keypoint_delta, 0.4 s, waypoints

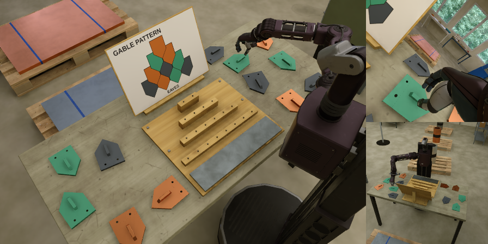R 262 974 1106, 0 100 0, -69 0 73, 24, tips 12 22 105, 20 58 106, 5 58 106, -8 34 56, -18 33 50. Base. Camera 1055, -2 81 58, 100 2 0

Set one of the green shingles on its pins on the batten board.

R496511504503500498496500504t500499500i500500500m500500500r500500500l500500500 B500500500
